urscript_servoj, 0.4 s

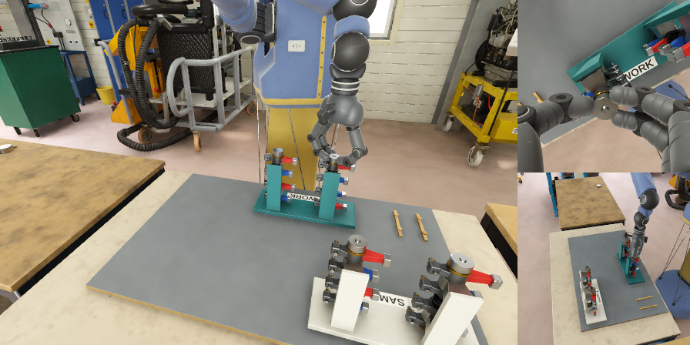R joints 116 19 -119 107 -63 19 -42, 720 -15 190, -1 0 -100, -79 -62 1, 17, tips 0 -21 158, 15 16 159, -15 20 160. Torso joints 685. Base. Camera 1342 -215 525, -86 0 -51, 1 100 -1
servoj([2.0328, 0.3261, -2.0846, 1.8630, -1.1079, 0.3241, -0.7405])
rq_move(227)
set_thumb([0.000, -0.021, 0.158])
set_index([0.015, 0.016, 0.159])
set_middle([-0.015, 0.020, 0.160])
set_torso([0.685])
set_base([0.000, 0.000, 0.0000])

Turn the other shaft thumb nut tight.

servoj([1.9908, 0.3499, -2.0238, 1.8640, -1.1606, 0.2937, 0.0143])
rq_move(252)
set_thumb([0.000, -0.009, 0.151])
set_index([0.015, 0.007, 0.155])
set_middle([-0.015, 0.008, 0.154])
